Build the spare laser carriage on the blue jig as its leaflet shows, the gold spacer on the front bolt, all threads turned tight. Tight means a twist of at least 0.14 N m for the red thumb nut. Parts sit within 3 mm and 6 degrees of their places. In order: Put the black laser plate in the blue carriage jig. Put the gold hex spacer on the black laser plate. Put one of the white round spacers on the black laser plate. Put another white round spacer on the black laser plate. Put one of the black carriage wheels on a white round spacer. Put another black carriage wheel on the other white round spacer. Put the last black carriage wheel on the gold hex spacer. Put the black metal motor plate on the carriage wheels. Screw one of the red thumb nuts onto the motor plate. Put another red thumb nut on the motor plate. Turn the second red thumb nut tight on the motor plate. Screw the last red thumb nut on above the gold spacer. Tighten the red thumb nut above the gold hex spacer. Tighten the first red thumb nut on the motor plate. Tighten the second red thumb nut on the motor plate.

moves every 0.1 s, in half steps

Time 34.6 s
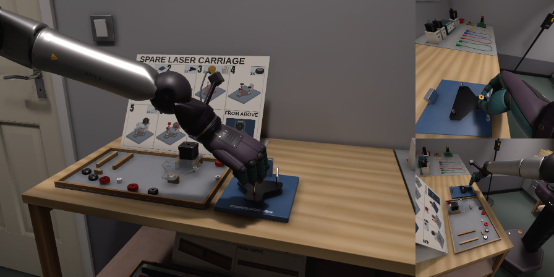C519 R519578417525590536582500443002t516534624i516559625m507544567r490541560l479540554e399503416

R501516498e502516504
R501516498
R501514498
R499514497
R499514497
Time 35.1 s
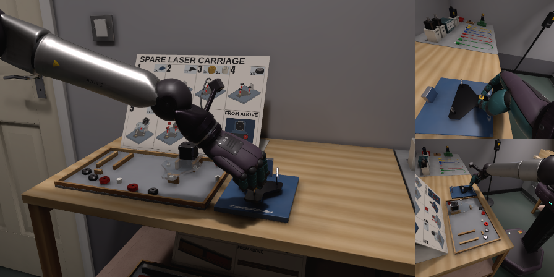C519 R519582417525590536582500443002t516534624i516558625m507544567r490541560l479540554e400505417

R499514497
R499514497
R499514497
R499512497
hold
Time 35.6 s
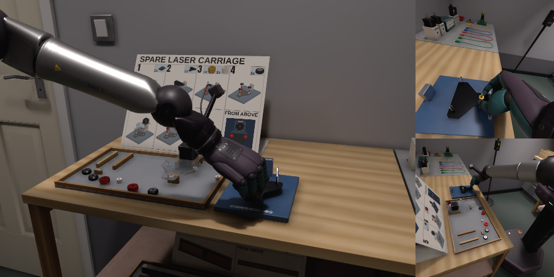C519 R519585417525590536582500443002t516534624i516558625m507544567r490541560l479540554e400506417

hold
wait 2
Rt500501500i500498500
R501500498t499500500i500499500
Rt500498500i500502500
Rt500496500i499504500
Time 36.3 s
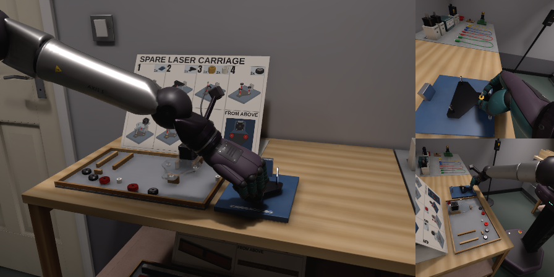C519 R519585417525590536582500443004t515533624i516559625m507544567r490541560l479540554e401506417

hold
Rt500498500i499503500m500500502r500500502l500500501
Ri500502500m500499503r500499503l500499503
Ri500502500m500500505r500499505l500499504
R499488497t500499500m500500504r500499503l500499504
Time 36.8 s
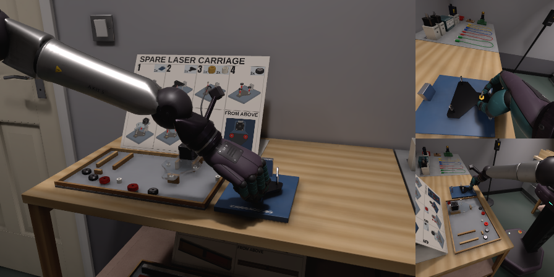C519 R519585417525590536582500443009t515530624i515564625m507543570r490541562l479539556e401506417

R499468497r500500502l500500502
R496446499i500501500m499500502r500500502
R490430500l501500501e475476495
R468426507497490501500e459458489
R436434519492474502500e443434478
